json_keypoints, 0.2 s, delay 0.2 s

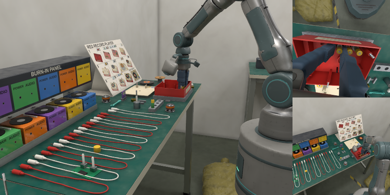R 445 -300 40, 0 2 -100, 25 97 1, 18. Base. Camera 272 995 382, 26 -92 -29, -96 -27 -1
{"arm": {"points": [444.7, -302.0, 160.5, 439.9, -318.4, 40.2, 449.4, -281.9, 40.8]}, "base": [0.0, 0.0, 0.000]}

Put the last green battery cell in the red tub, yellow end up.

{"arm": {"points": [444.6, -300.9, 167.5, 440.0, -317.3, 47.2, 449.5, -280.7, 47.8]}}
